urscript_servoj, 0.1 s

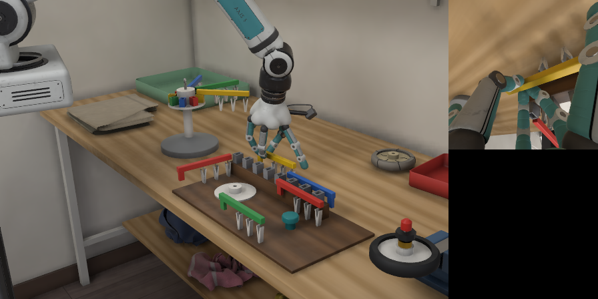R joints 8 57 88 19 41 144, 625 -27 843, -5 22 -97, -97 -23 0, 8, tips 0 -12 146, 108 -35 133, 7 11 146, -7 10 146, -108 -35 133. Torso joints 770. Base. Camera 73 -1281 1387, 31 88 -36, 94 -35 -5
servoj([0.1434, 0.9896, 1.5402, 0.3280, 0.7181, 2.5077])
rq_move(241)
set_thumb([0.000, -0.012, 0.146])
set_index([0.108, -0.035, 0.133])
set_middle([0.007, 0.011, 0.146])
set_ring([-0.007, 0.010, 0.146])
set_little([-0.108, -0.035, 0.133])
set_torso([0.770])
set_base([0.000, 0.000, 0.0000])

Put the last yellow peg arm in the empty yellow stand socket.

servoj([0.1425, 0.9143, 1.5982, 0.3122, 0.7428, 2.4817])
rq_move(255)
set_thumb([0.000, 0.011, 0.130])
set_index([0.102, -0.033, 0.138])
set_middle([-0.005, -0.007, 0.133])
set_ring([0.003, -0.005, 0.133])
set_little([-0.103, -0.034, 0.138])
set_base([0.000, 0.000, 0.0001])
